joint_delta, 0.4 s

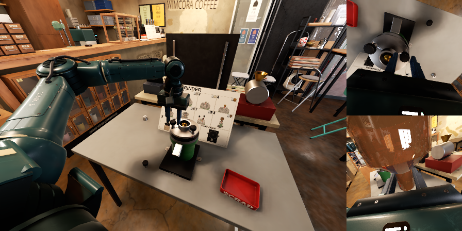R joints 89 69 -105 78 13 59 71, 553 -302 276, 41 91 1, 91 -41 0, 42. L joints 108 50 -101 100 102 -91 -122, 466 238 223, 0 1 -100, -14 99 1, 34. Torso joints 345. Base. Head 29 35. Camera 107 42 531, 72 39 -57, 48 -88 0

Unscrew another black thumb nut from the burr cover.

R502501500502499499502490 L498502505499500496291481 T499 E500500
